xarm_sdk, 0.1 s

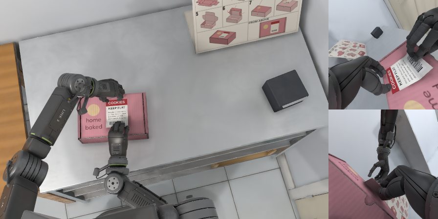R 444 -61 107, 79 -24 -57, 57 -6 82, 0, tips 12 35 104, 17 43 106, 4 43 105, -10 40 101, -23 40 92. L 539 -66 115, 0 -2 -100, 1 100 -2, 27, tips 13 -20 104, 17 -59 105, 4 -59 105, -11 -59 102, -23 -61 92. Base. Camera 80 -141 1402, 28 -7 -96, -23 -97 0
right.set_servo_cartesian([443.9, -61.2, 107.3, 124.7, 5.3, 76.6])
right.set_gripper_position(0)
right.move_thumb(12.5, 35.1, 103.7)
right.move_index(17.1, 42.8, 105.7)
right.move_middle(3.5, 43.2, 104.8)
right.move_ring(-9.7, 40.5, 101.1)
right.move_little(-23.0, 39.6, 91.7)
left.set_servo_cartesian([539.3, -65.9, 114.7, -179.0, 0.1, 179.6])
left.set_gripper_position(282)
left.move_thumb(12.6, -19.7, 104.2)
left.move_index(17.3, -59.3, 104.9)
left.move_middle(3.6, -58.9, 105.3)
left.move_ring(-10.7, -59.4, 102.4)
left.move_little(-23.1, -61.3, 92.0)
base.move(0.0, 0.0, 0.0)

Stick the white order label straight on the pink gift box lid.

right.set_servo_cartesian([444.0, -61.4, 107.0, 124.8, 5.2, 76.5])
right.move_thumb(10.6, 51.7, 96.4)
right.move_index(16.3, 30.0, 100.7)
right.move_middle(3.7, 38.2, 102.2)
right.move_ring(-9.3, 37.8, 99.6)
left.set_servo_cartesian([535.3, -66.7, 100.6, -179.0, 0.1, 179.1])
left.move_thumb(12.5, -19.9, 104.2)
left.move_index(18.1, -60.1, 105.7)
left.move_middle(3.6, -58.5, 105.1)
left.move_ring(-10.6, -59.0, 102.4)
left.move_little(-23.1, -61.5, 92.0)
base.move(0.0, -0.1, 0.0)
